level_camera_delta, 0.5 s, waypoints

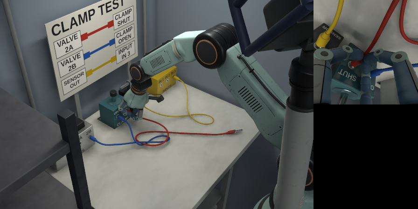R -95 906 1088, -20 97 17, -46 6 -89, 2, tips 0 -13 133, 2 4 132, -8 5 132. Base. Camera 954, 0 62 79, 100 0 0

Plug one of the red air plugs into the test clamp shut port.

R493500506501500501514t500521483i476484473m522487477 B500500500
